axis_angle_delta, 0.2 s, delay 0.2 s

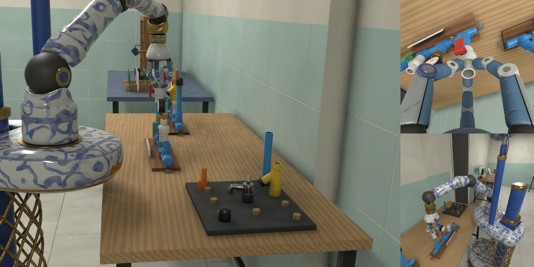R 113 603 990, 1 5 -100, 43 90 5, 17, tips 0 -15 146, 15 9 146, -15 9 146. Base. Camera 788 -1055 1259, -29 93 -25, 95 30 3

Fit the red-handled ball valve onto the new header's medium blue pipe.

position: 0.0 -0.1 -2.9; rotation: -0.83 0.04 0.56 0.1; gripper: 0.2; thumb: 0.0 1.1 -0.6; index: -1.6 -0.9 -0.9; middle: 1.6 -0.9 -1.0
base: 0.0 0.0 0.0
